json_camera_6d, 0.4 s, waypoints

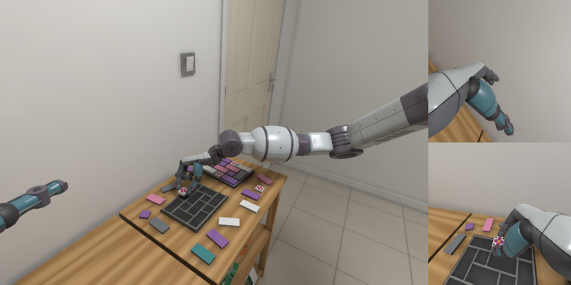R -118 178 838, -33 94 -3, -83 -27 49, 15, tips 22 32 153, 23 80 155, 9 54 85. L -303 74 308, -5 -38 93, 100 -8 2, 119, tips 21 13 152, 30 -130 154, 6 -130 154. Camera 596, 2 -89 -46
{"right": {"position": [-0.118, 0.178, 0.838], "rotation": [-0.455, -0.186, -0.871, -0.829, -0.269, 0.491], "gripper": 0.015, "thumb": [0.022, 0.032, 0.153], "index": [0.023, 0.080, 0.155], "middle": [0.009, 0.054, 0.085]}, "left": {"position": [-0.303, 0.074, 0.308], "rotation": [-0.066, -0.923, -0.379, 0.996, -0.081, 0.024], "gripper": 0.119, "thumb": [0.021, 0.013, 0.152], "index": [0.030, -0.130, 0.154], "middle": [0.006, -0.130, 0.154]}}

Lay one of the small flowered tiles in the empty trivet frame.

{"right": {"position": [-0.118, 0.193, 0.844], "rotation": [-0.458, -0.187, -0.869, -0.827, -0.271, 0.493], "gripper": 0.000, "thumb": [0.023, 0.037, 0.152], "index": [0.024, 0.075, 0.154], "middle": [0.009, 0.054, 0.086]}, "left": {"position": [-0.302, 0.074, 0.308], "rotation": [-0.066, -0.923, -0.379, 0.996, -0.081, 0.024], "gripper": 0.119, "thumb": [0.021, 0.013, 0.152], "index": [0.030, -0.130, 0.154], "middle": [0.006, -0.130, 0.154]}}
